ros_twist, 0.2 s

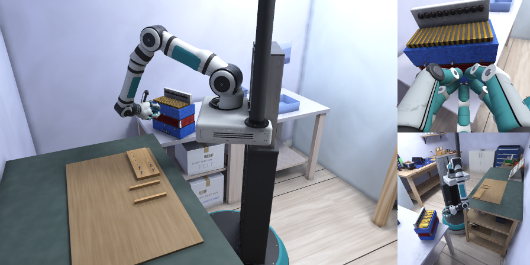R 464 -343 870, -44 -82 -36, -26 50 -82, 17, tips 0 -17 146, 16 -5 147, 10 14 147, -10 13 147, -15 -5 147. Base. Camera 38 1203 1510, 10 -89 -44, -99 -11 -1

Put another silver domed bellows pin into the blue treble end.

twist: {linear: {x: -0.048, y: 0.284, z: 0.157}, angular: {x: 0.42, y: -0.35, z: 0.05}}
gripper: {position: 0.017}
thumb: {thumb_x: 0.000, thumb_y: 0.000, thumb_z: 0.000}
index: {index_x: 0.000, index_y: 0.000, index_z: 0.000}
middle: {middle_x: 0.000, middle_y: 0.000, middle_z: 0.000}
ring: {ring_x: 0.000, ring_y: 0.000, ring_z: 0.000}
little: {little_x: 0.000, little_y: 0.000, little_z: 0.000}
cmd_vel: {linear: {x: 0.000, y: 0.000}, angular: {z: 0.00}}
